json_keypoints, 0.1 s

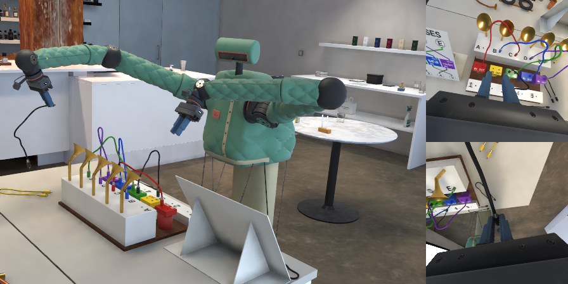R 931 -273 408, -46 -5 -89, 13 -99 -1, 12. L 647 250 364, 64 -1 -77, -1 -100 1, 23. Base. Camera 1753 1642 780, -66 -71 -25, -74 67 6
{"right": {"points": [986.1, -266.3, 514.0, 929.0, -256.7, 407.6, 933.1, -288.6, 407.4]}, "left": {"points": [570.3, 251.5, 456.9, 646.5, 228.9, 364.5, 646.8, 271.8, 364.1]}, "base": [0.0, 0.0, 0.000]}

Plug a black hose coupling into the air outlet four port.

{"right": {"points": [970.8, -266.4, 516.9, 916.2, -259.0, 409.8, 919.0, -278.8, 408.9]}, "left": {"points": [568.5, 245.8, 459.9, 642.6, 207.4, 366.8, 645.4, 277.2, 366.5]}}
